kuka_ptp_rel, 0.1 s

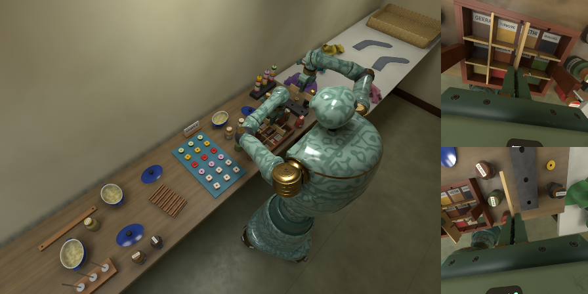R joints 91 77 -68 119 144 -132 -90, 388 -374 1073, 0 0 -100, 0 -100 0, 4. L joints 78 -12 -74 84 119 -135 -39, 382 -128 977, 0 0 -100, 1 -100 0, 4. Torso joints 327. Base. Camera -43 697 1958, 41 -41 -82, -68 -73 2

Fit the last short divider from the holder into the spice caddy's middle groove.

R: GRIP(0.1)
L: GRIP(0.0)
